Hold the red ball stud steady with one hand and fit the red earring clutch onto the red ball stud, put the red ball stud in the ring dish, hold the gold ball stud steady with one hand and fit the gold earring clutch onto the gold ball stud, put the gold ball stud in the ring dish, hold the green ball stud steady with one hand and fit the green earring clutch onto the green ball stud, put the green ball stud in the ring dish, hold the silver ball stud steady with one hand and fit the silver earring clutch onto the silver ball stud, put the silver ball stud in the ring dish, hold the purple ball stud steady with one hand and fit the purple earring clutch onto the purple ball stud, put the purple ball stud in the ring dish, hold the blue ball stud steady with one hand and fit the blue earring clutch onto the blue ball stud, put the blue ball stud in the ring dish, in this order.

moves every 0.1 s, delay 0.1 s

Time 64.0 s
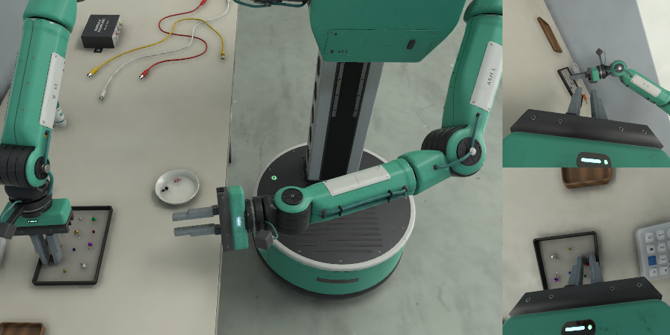C548 R405704371502597475400500491012e417603464 L464683378401500485491419558018e604681425

hold
hold
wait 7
R501498501500500500487
R501498501499500500500
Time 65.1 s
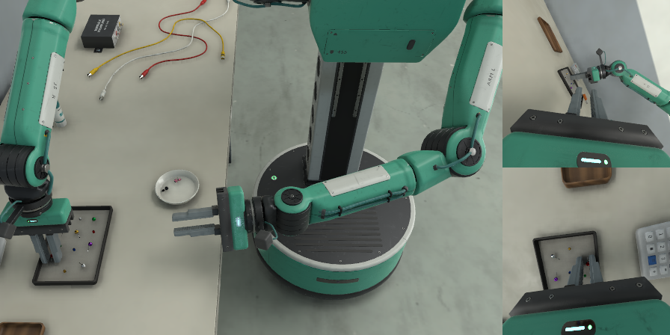C548 R405704371502597475400500491013e417602465 L464683378401500485491419558018e604681425

R503497501492498499500
R505496501484497499500
R505495502480497498500
R505496501479497497500
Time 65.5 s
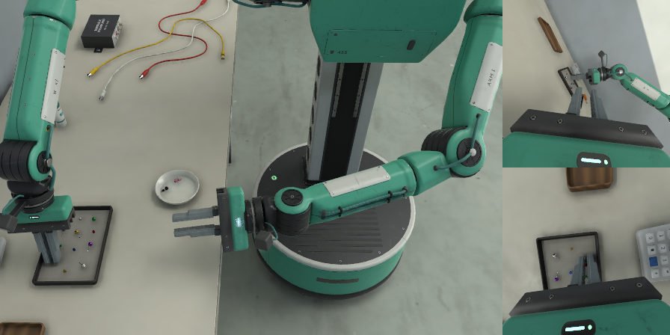C548 R406703371505592461401500489006e413606476 L464683378401500485491419558018e604681425

R505497501479496497500
R505498501479496498500
R503497502480496498500
R502497503481497498500
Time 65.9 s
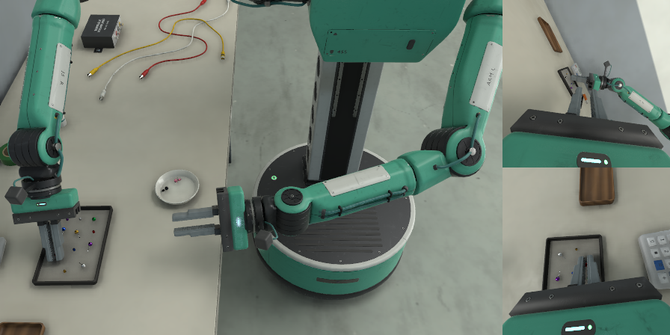C548 R407703371510579439401500484006e409616488 L464683378401500485491419558018e604681425

R501498503488499498500
R501498503495500499500
hold
hold
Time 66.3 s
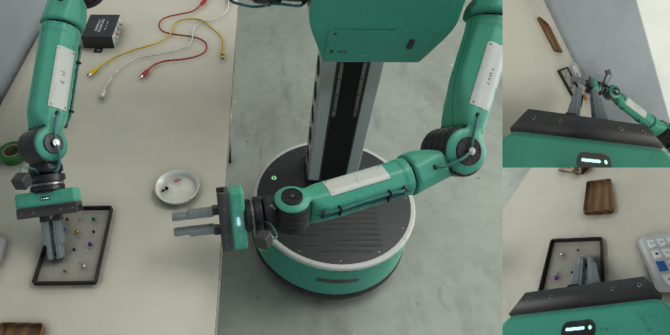C548 R407703371514566426402500481006e408623495 L464683378401500485491419558018e604681425

hold
R502498502500500501515
R501498502500500501507
hold
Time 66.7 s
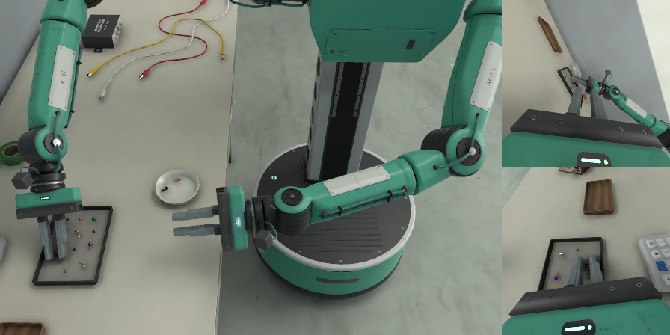C548 R407702371514565426402499481020e408624495 L464683378401500485491419558018e604681425

R502498502501500500500
R503498501506501500500
R503498499514503501500e504475475
R502497497521505502500
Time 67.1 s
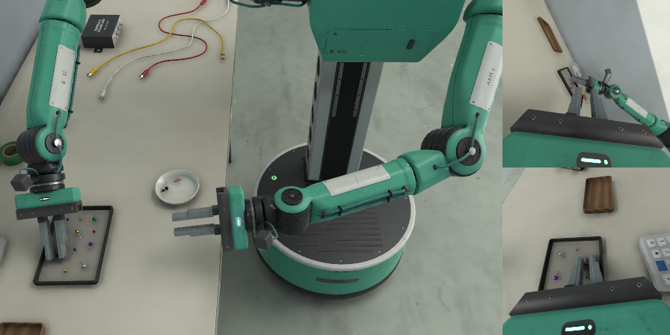C548 R407703371513570430402500482013e408623494 L464683379401500485491419558018e604681425

R500497497525507503500
R499498497527508503500
R499500497528509503500
R500501498525508503500
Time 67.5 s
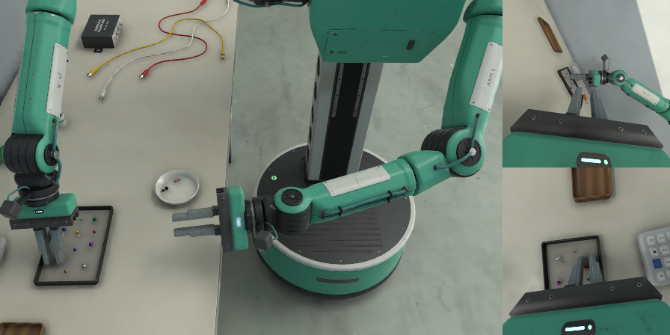C548 R406703369504591459400501493013e414604474 L464683378401500485491419558018e604681425

R501500498515504502500
hold
hold
hold
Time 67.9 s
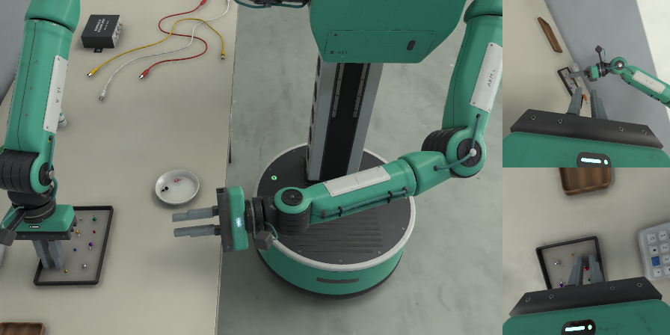C548 R406704369500597476400500498013e421598459 L464683378401500485491419558018e604681425

R501498501
hold
hold
R501498501
hold
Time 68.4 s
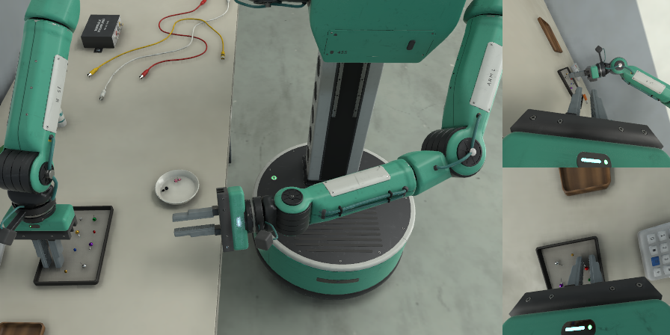C548 R406704368500597476400500498013e421598459 L464683378401500485491419558018e604681425

hold
R503499501500493500500
R504499501500486500500
R504499501500483500500
R505498501500484500500
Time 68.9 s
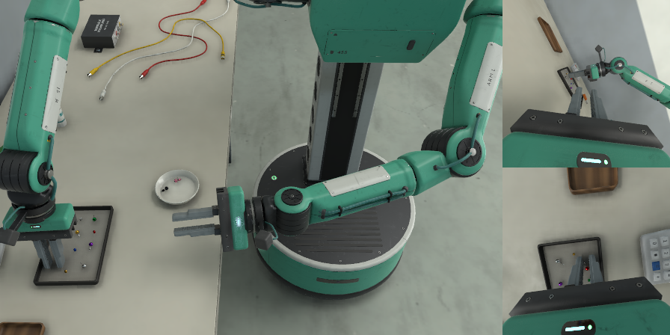C548 R407704368503597476401500485013e420601460 L464683378401500485491419558018e604681425

R504498501500489500500
R502498501500496500487
hold
hold
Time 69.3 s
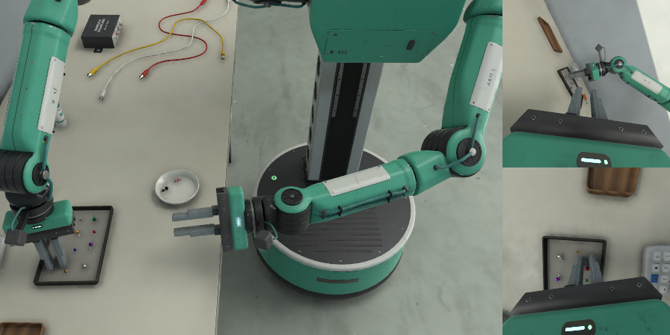C548 R408704368506597477404500472004e419602461 L464683378401500485491419558018e604681425

hold
R501496501
R503486501
R508474501499500500500
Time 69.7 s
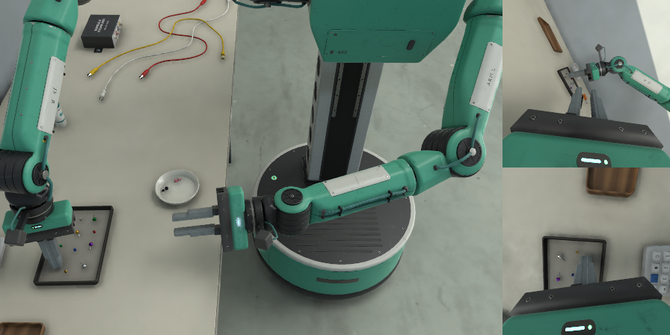C548 R408703368506597477404500473000e419602461 L464683378401500485491419558018e604681425

R524468500496501499500e497487514
R539470500493503498500e497485518
R549474499490505498500e499483517
R552478499488505497500e501482514
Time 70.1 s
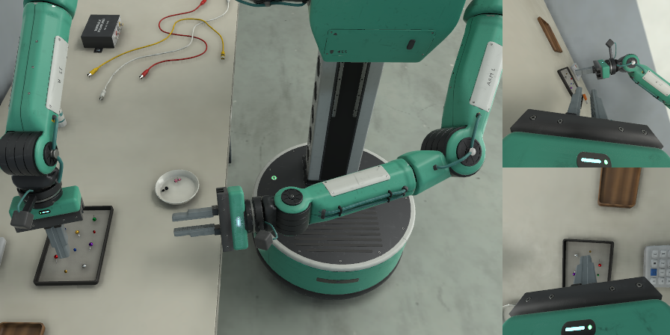C548 R417692368507596472403500475000e418596467 L464683378401500485491419558018e604681425

R553480499487505497500e505478508
R553481500488505497500
R554481500491504497500
R551482500494502498500
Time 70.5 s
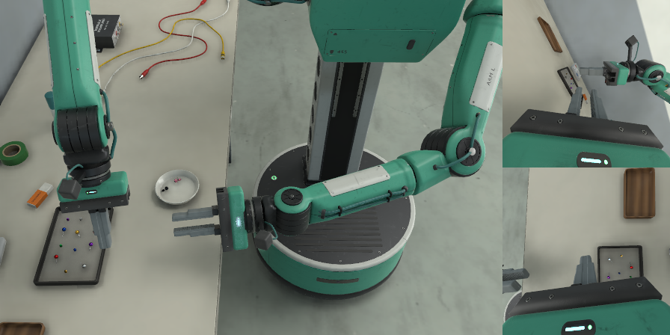C548 R438684368507589455402499483000e421585471 L464683378401500485491419558018e604681425

R540486500497501499500
R527491500
R513495501
hold
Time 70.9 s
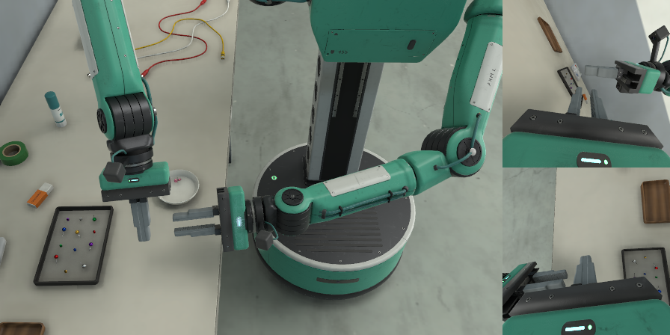C548 R455679368507586449401500485000e431571464 L464683378401500485491419558018e604681425

R501499502
hold
hold
hold
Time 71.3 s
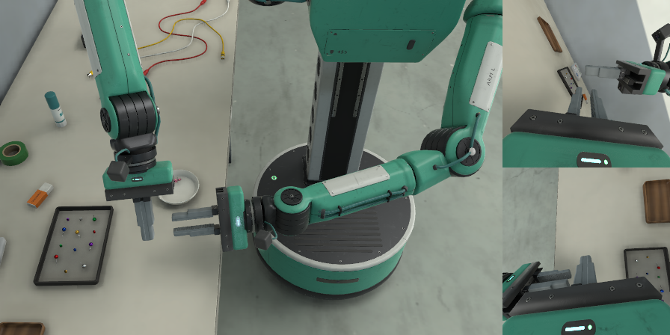C548 R456679368508586450401500485000e432570464 L464683378401500485491419558018e604681425

R501499501
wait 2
R488502502500500500514
R474507503500500501513
R460512504503500501500
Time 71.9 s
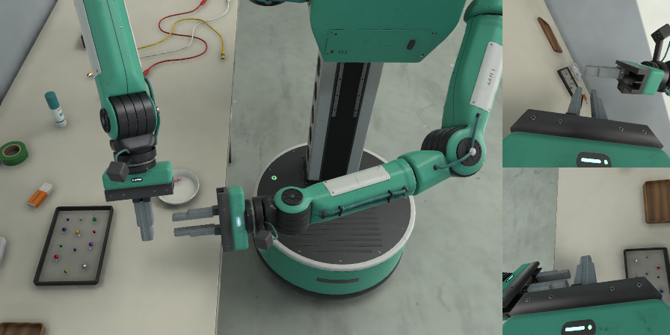C548 R452679368508586450401500485008e428575467 L464683378401500485491419558018e604681425

R453514504507499501500 L500498501
R450514504510498502500
R449514505511498502500
R450515505511498503500
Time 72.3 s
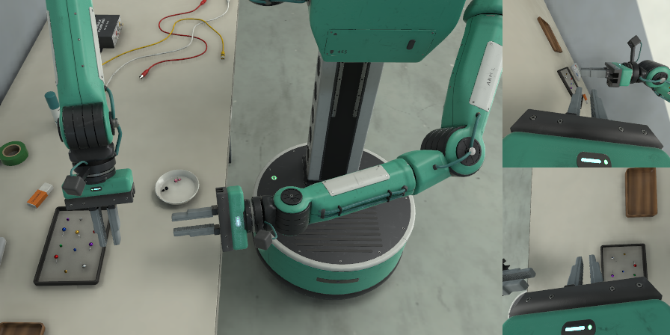C548 R435685369507590458401500483013e420587472 L464683378401500485491419558018e603681425

R450517505511498503500
R452520505509498502500
R457524505507499502500
R473524504
